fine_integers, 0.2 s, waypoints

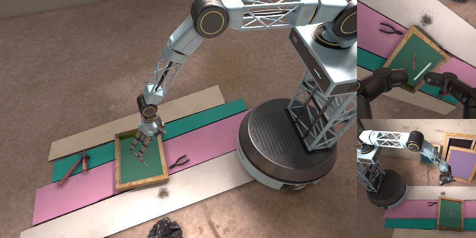R 833 37 557, 7 3 -100, 78 62 7, 22, tips 0 -24 158, 30 122 159, 0 22 160, -30 122 159. Camera 700 739 1701, -1 -57 -82, -99 14 -9
83338,3749,55683,13516,27849,902,2214,0,-2391,15752,3034,12209,15937,0,2153,15987,-3034,12205,15940

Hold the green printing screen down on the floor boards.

83403,3788,54248,13522,27844,907,2239,0,-2379,15765,3034,12492,15666,0,2142,15948,-3034,12489,15668
